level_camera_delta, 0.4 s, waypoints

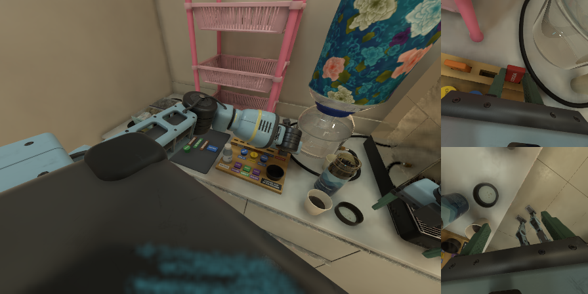R 444 388 129, 0 100 0, 30 0 -95, 100. L 292 474 496, 31 75 58, 90 -5 -42, 34. Base. Head 39 43. Camera 549, 0 68 73, 100 0 0

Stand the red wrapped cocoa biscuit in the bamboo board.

R500500500500500500500 L500515490522500497497 B500500500
